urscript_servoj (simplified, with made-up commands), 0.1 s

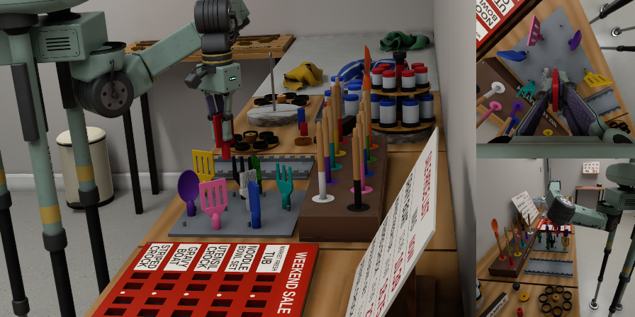R joints -41 108 67 127 62 96 39, 523 -162 186, 0 -1 -100, -75 66 0, 6. Torso joints 615. Base. Camera 757 -1766 655, -12 94 -31, 99 10 -8
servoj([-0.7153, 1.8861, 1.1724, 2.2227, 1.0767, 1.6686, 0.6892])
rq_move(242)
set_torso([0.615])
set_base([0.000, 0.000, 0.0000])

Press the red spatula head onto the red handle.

servoj([-0.8404, 1.8746, 1.1382, 2.1403, 1.0743, 1.7491, 0.7718])
rq_move(255)
